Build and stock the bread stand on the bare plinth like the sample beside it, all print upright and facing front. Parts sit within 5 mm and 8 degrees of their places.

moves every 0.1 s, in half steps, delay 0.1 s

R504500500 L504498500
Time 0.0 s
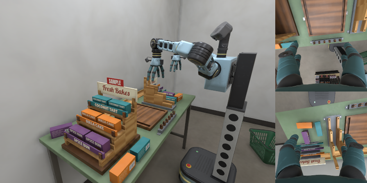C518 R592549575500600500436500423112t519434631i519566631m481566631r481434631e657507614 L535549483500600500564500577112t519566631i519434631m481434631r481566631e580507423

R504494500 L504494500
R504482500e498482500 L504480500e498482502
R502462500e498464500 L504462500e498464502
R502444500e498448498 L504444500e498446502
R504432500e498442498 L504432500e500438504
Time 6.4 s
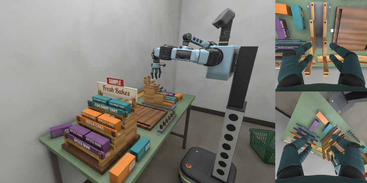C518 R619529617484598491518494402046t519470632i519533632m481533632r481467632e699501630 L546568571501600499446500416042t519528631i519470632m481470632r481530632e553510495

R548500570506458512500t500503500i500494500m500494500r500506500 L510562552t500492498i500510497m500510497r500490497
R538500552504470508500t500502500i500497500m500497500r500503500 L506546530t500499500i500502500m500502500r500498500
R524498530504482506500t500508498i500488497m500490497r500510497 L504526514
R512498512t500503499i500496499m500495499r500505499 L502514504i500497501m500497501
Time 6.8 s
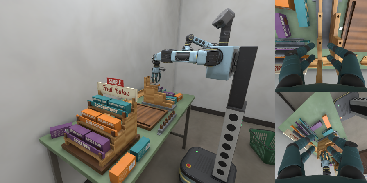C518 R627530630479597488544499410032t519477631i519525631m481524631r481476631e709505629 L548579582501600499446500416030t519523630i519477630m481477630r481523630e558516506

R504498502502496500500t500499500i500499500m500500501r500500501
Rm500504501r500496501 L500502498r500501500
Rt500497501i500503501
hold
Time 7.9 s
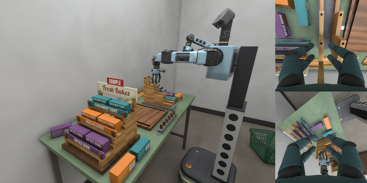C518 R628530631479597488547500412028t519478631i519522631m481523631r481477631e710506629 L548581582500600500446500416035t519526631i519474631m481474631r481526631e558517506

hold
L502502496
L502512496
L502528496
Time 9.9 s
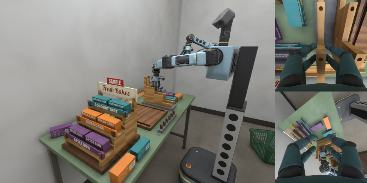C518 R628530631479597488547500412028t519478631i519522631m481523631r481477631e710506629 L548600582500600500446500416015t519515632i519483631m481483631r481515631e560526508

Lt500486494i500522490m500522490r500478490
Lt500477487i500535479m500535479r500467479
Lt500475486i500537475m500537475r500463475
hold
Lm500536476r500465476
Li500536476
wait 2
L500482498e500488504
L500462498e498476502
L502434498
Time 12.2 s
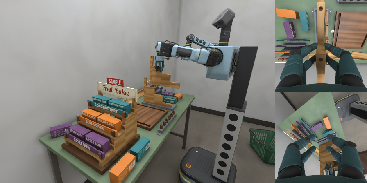C518 R628530631479597488547500412028t519478631i519522631m481523631r481477631e710506629 L553550568499600500446500416011t519513630i519485630m481486630r481513630e553502491

L424498424492500502500
L396518444486500504500e496506480
L384544463482500504500e500510508
L390578476482500506500
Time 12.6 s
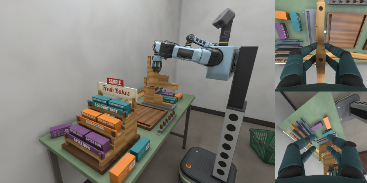C518 R628529631479597489547500412028t519478631i519522631m481523631r481477631e710506629 L543550555498600497446497416011t519513630i519485630m481486630r481513630e550503480

L404606486484500506500
L428630490486500506500
L448640492490500506500
L470638494
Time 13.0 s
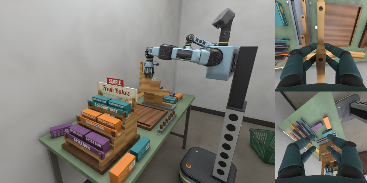C518 R628530631479597489547500412028t519478631i519522631m481523631r481477631e710506629 L526565552496599488446488417011t519513630i519485630m481486630r481513630e550509485

L482626496496500504500e506550530
L492602496
L498576496
L502546498
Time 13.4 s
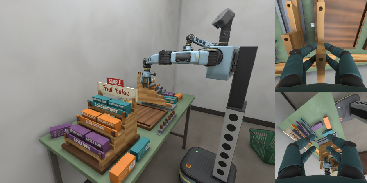C518 R628529631479597489547500412028t519478631i519522631m481523631r481477631e710506629 L522586552495599485446484417011t519513630i519485630m481486630r481513630e551517489

hold
Lt500477488
hold
hold
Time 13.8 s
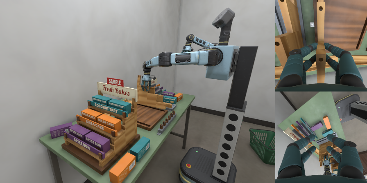C518 R628530631479597489547500412028t519478631i519522631m481523631r481477631e710506629 L522592552494599485447484417011t519513630i519485630m481486630r481513630e551520490

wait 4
L504496498
hold
hold
hold
L504498498
L506502500498500500500
L506506502
L506508500
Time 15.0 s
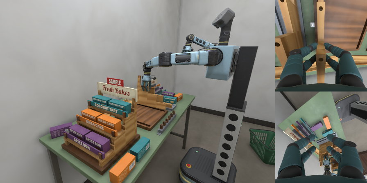C518 R628530631479597489547500412028t519478631i519522631m481523631r481477631e710506629 L522593552494599485447484417011t519513630i519485630m481486630r481513630e551520490

L504508500
L502508498
L500506500
L500504502
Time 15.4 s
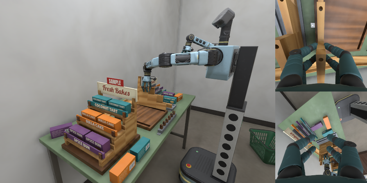C518 R628530631479597488547500412028t519478631i519522631m481523631r481477631e710506629 L523595552494599484447483417011t519513630i519485630m481486630r481513630e552521491

L500500508
L500498510
L498498508
L496498502504500496500
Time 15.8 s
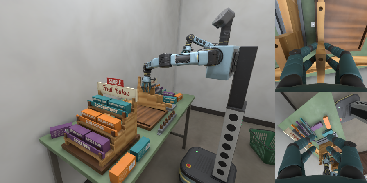C518 R628530631479597489547500412028t519478631i519522631m481523631r481477631e710506629 L522596554494598484447483417011t519513630i519485630m481486630r481513630e553522493

L494496494506500496500
L494496488510500494500
L494496486510500494500
L492496484510500494500
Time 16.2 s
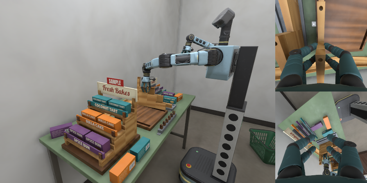C518 R628530631479597488547500412028t519478631i519522631m481523631r481477631e710506629 L521596553496599486446486417011t519513630i519485630m481486630r481513630e552522492

L492496484510500494500
L492496486510500494500
L494498486510500494500
L494498486510500496500
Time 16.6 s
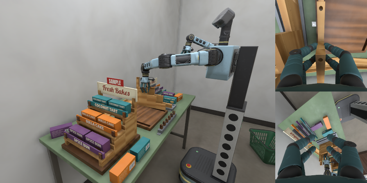C518 R628530631479597488547500412028t519478631i519522631m481523631r481477631e710506629 L520596551500600491446493416011t519513630i519485630m481486630r481513630e551523488

L494498486510500496500
L498500488508500500500
L504502490506500502500
L506504492504500504500
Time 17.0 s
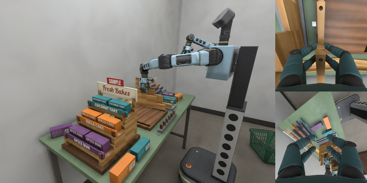C518 R628530631479597489547500412028t519478631i519522631m481523631r481477631e710506629 L519596549502600496446498416011t519513630i519485630m481485630r481513630e550523484

L508504492504500504500
L506506492
L506508492
L506510494
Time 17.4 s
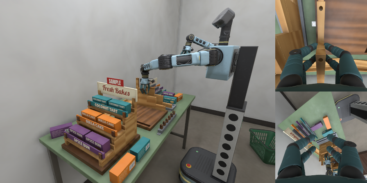C518 R628530631479597488547500412028t519478631i519522631m481523631r481477631e710506629 L520598548500600498446499416011t519513630i519485630m481486630r481513630e550523481

L506508494
L504506496
hold
hold
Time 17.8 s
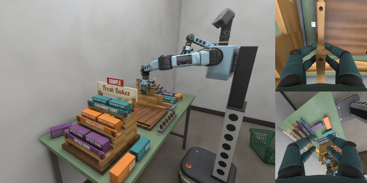C518 R628530631479597488547500412028t519478631i519522631m481523631r481477631e710506629 L520600548500600499446499416011t519513630i519485630m481486630r481513630e550524480

hold
L502500498
hold
L500496498
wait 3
L502496498
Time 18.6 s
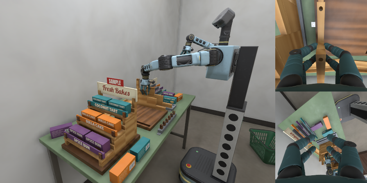C518 R628530631479597489547500412028t519478631i519522631m481523631r481477631e710506629 L520599548500600499446499416011t519513630i519485630m481486630r481513630e550524480

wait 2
Lt500478489i500537475m500537475
L502498498t500483492i500529483m500529483r500472483
Lt500494498i500511496m500511496r500490496
Lt500501500i500499500m500499500r500501500
Lt500503500i500497500m500497500r500503500
Lt500504500i500495500m500495500r500504500
Lt500508500i500492500m500492500r500508500
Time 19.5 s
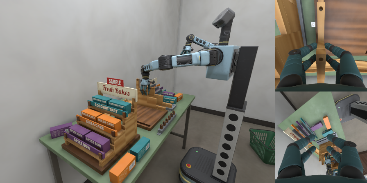C518 R628530631479597489547500412028t519478631i519522631m481523631r481477631e710506629 L520599548500600499446499416017t519516631i519483631m481483631r481516631e550524480

Li500494500m500494500
Li500497500
L502498498m500499500
L502488498
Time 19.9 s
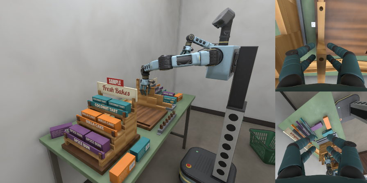C518 R628530631479597489547500412028t519478631i519522631m481523631r481477631e710506629 L520599548500600499446499416030t519523631i519477631m481477631r481523631e550524480

L502472498
L502450498
L502430498500500502500t500503500i500497500m500497500r500503500
L506420502504500504500
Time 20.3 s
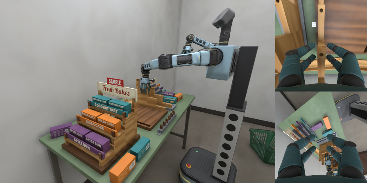C518 R628530631479597488547500412028t519478631i519522631m481523631r481477631e710506629 L520594548500600499446499416030t519523631i519477631m481477631r481523631e550523479

L512420508506500508500
L526432526510500512500
L542448544512500516500
L560466562514500520500e500480518
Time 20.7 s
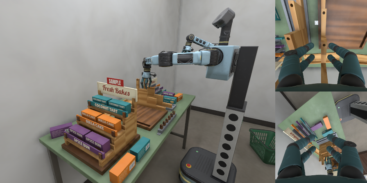C518 R628529631479597489547500412028t519478631i519522631m481523631r481477631e710506629 L523582551494600503446499416036t519526631i519474631m481474631r481526631e549518476

L574478574514500522500
L576488572514500520500
L568496564514500516500
L550506544510500512500
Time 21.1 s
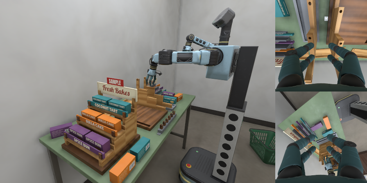C518 R628530631479597488547500412028t519478631i519522631m481523631r481477631e710505629 L533579562483598510446499416036t519526631i519474631m481474631r481526631e549516480

L530514524508500508500
L514514510
hold
L504504500
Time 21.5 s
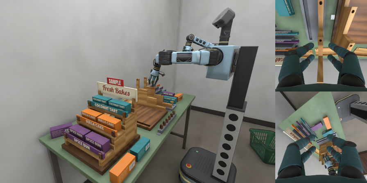C518 R628530631479597488547500412028t519478631i519522631m481523631r481477631e710505629 L538581567478597514446500416036t519526631i519474631m481474631r481526631e550516483

hold
hold
hold
L500512496
L500528496
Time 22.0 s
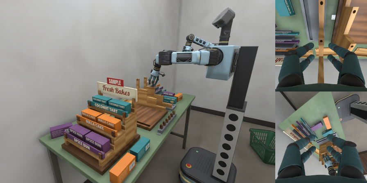C518 R628530631479597488547500412028t519478631i519522631m481523631r481477631e710505629 L538581567478597514446500416036t519526631i519474631m481474631r481526631e550517483

L500548496
L500562498
L500570498
L500572498t500496500i500503500m500504500r500496500e504524512
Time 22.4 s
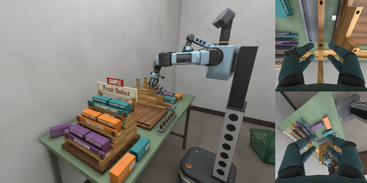C518 R628530631479597489547500412028t519478631i519522631m481523631r481477631e710506629 L538588567479597514446500416036t519526631i519474631m481474631r481526631e550520484

L502562496t500494499i500510498m500509498r500490498e504520512
L500546496t500497500i500503500m500503500r500497500e504518510
L502526496t500493498i500512497m500512497r500488497
Lt500501501i500498501m500498501r500502501
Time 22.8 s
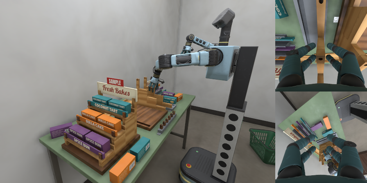C518 R628529631479597488547500412028t519478631i519522631m481523631r481477631e710506629 L538598567479597514446500416026t519522630i519480630m481479630r481520630e551523485

L502504498
Lt500498501i500501501m500501501r500498501
Li500503501m500503501r500497501
Lt500495500
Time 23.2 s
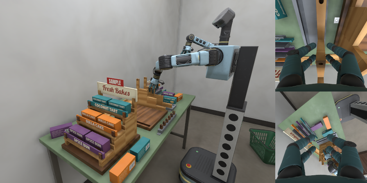C518 R628530631479597489547500412028t519478631i519522631m481523631r481477631e710505629 L538600567479597514446500416026t519521631i519480631m481479631r481520631e551524486

Lt500495500i500504500m500504500r500495500
Lt500495500i500499500m500498500r500495500
Lt500495500i500498500m500498500r500494500
Lt500496498i500509497m500508497r500492497
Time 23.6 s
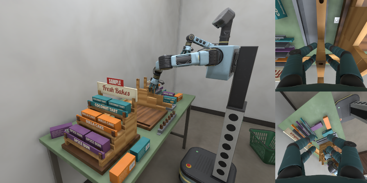C518 R628530631479597488547500412028t519478631i519522631m481523631r481477631e710505629 L538600567479597514446500416016t519515631i519483631m481483631r481515631e551524486

Lt500487493i500526488m500526488r500479489
Lt500479488i500539477m500539477r500468479
Lt500477486i500539474m500539475r500464475
Lt500477487i500538475
